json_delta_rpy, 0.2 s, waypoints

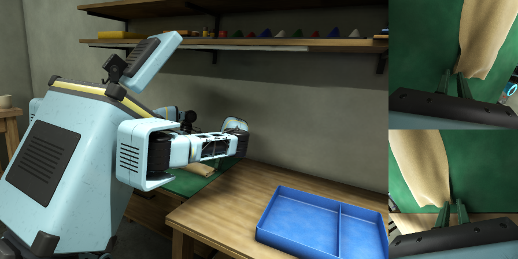R 586 -199 22, -38 6 -92, 92 -4 -38, 17. L 594 39 23, -38 -3 -93, -93 4 38, 18. Base. Camera -428 -712 513, 81 53 -27, 56 -83 5

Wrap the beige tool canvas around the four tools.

{"right": {"position": {"x": 3.9, "y": 0.7, "z": 2.0}, "rotation": {"roll": -0.1, "pitch": 0.0, "yaw": 0.0}}, "left": {"position": {"x": 5.1, "y": -0.1, "z": 2.0}}}
